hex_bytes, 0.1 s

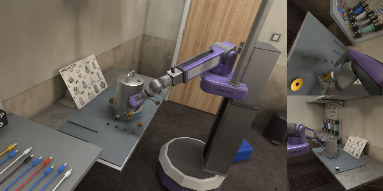R 26 734 1079, -21 93 31, -82 1 -57, 20, tips 15 20 122, 15 75 122, 6 36 87, -8 31 78, -19 32 70. Base. Camera 1555, 7 49 87, 99 -14 0

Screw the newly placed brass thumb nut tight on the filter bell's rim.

7EB7E08177647996B9C79800800800800800800800800800800800800800800800800800800
